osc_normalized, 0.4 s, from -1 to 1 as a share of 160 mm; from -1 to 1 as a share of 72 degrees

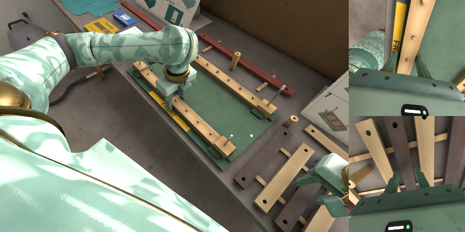R 381 -203 856, 0 0 -100, 25 97 0, 42. L 415 218 848, 0 1 -100, 97 -26 0, 48. Base. Head 35 59. Camera 152 39 1285, 42 30 -86, 57 -82 0

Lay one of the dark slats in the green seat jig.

[0.002, 0.002, -0.070, -0.001, 0.004, -0.008, 0.96, 0.038, 0.128, 0.290, 0.000, 0.000, 0.000, 0.13, 0.000, 0.000, 0.000, 0.000, 0.000]
